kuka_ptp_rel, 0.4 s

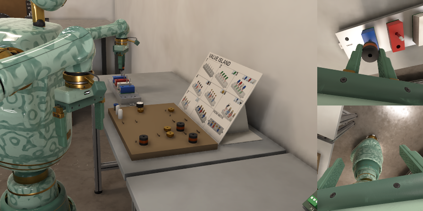R joints 142 86 -110 138 -117 128 -141, 311 -340 182, 0 0 -100, -50 -86 0, 110. L joints 117 110 -95 80 125 -124 4, 231 717 103, -1 1 -100, -15 -99 0, 30. Torso joints 288. Base. Camera 531 -1057 520, -5 94 -34, 100 6 3

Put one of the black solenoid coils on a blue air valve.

L: PTP_REL {A1 0.45, A2 0.35, A3 -3.12, A4 0.03, A5 -2.19, A6 4.21, A7 -2.39}
L: GRIP(0.3)
